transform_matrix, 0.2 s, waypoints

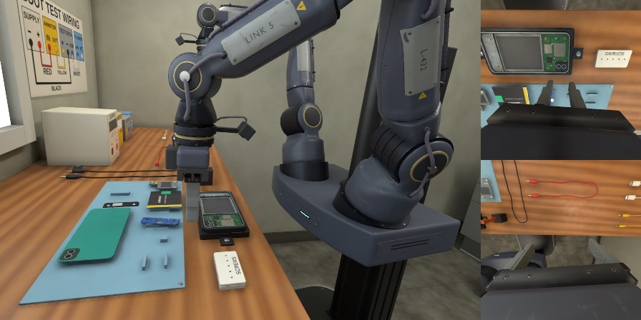R 362 -361 1070, 0 0 -100, 0 -100 0, 110. L 479 148 869, 0 0 -100, 19 98 0, 31. Camera 550 571 1085, -33 -90 -27, -94 32 7
right matrix: 1.000 0.000 -0.002 0.362 0.000 -1.000 -0.001 -0.361 -0.002 0.001 -1.000 1.070; gripper: 0.110
left matrix: -0.982 0.190 0.002 0.479 0.190 0.982 0.001 0.148 -0.002 0.001 -1.000 0.869; gripper: 0.031

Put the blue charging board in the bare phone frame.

right matrix: 1.000 0.000 -0.001 0.362 0.000 -1.000 -0.001 -0.361 -0.001 0.001 -1.000 1.069
left matrix: -0.966 0.258 0.009 0.511 0.258 0.966 0.005 0.127 -0.007 0.007 -1.000 0.872
